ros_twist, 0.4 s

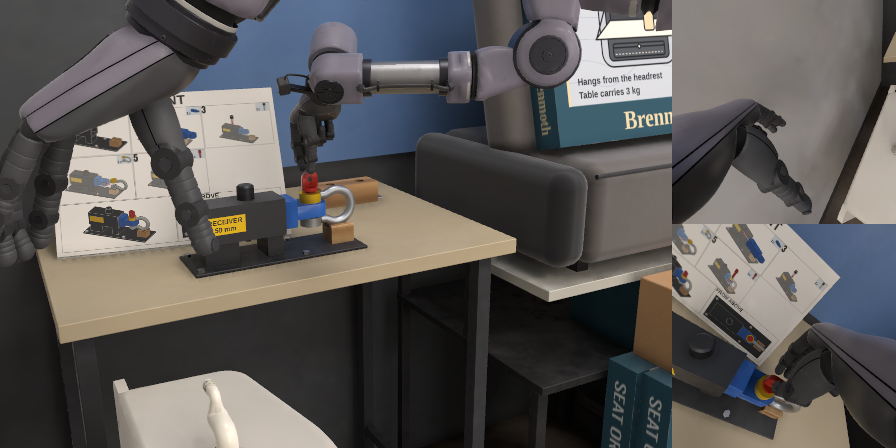R 421 -348 154, -1 0 -100, 44 -90 -1, 10, tips 15 34 124, 21 57 125, 5 60 125, -12 41 59, -28 40 53. L 443 450 278, 0 0 -100, -100 0 0, 96, tips 15 12 123, 26 -105 124, 5 -106 125, -16 -106 122, -40 -102 103. Base. Camera 256 891 421, 9 -95 -29, -100 -9 -2

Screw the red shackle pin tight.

right_twist: {linear: {x: -0.005, y: 0.005, z: 0.000}, angular: {x: 0.00, y: 0.00, z: 1.96}}
right_gripper: {position: 0.018}
right_thumb: {thumb_x: 0.000, thumb_y: -0.003, thumb_z: 0.000}
right_index: {index_x: 0.001, index_y: 0.006, index_z: 0.000}
right_middle: {middle_x: 0.000, middle_y: 0.003, middle_z: 0.000}
right_ring: {ring_x: 0.000, ring_y: -0.002, ring_z: 0.014}
right_little: {little_x: 0.001, little_y: -0.003, little_z: 0.012}
left_twist: {linear: {x: 0.000, y: 0.000, z: 0.000}, angular: {x: 0.00, y: 0.00, z: 0.00}}
left_gripper: {position: 0.096}
left_thumb: {thumb_x: 0.000, thumb_y: 0.000, thumb_z: 0.000}
left_index: {index_x: 0.000, index_y: 0.000, index_z: 0.000}
left_middle: {middle_x: 0.000, middle_y: 0.000, middle_z: 0.000}
left_ring: {ring_x: 0.000, ring_y: 0.000, ring_z: 0.000}
left_little: {little_x: 0.000, little_y: 0.000, little_z: 0.000}
cmd_vel: {linear: {x: 0.000, y: 0.000}, angular: {z: 0.000}}
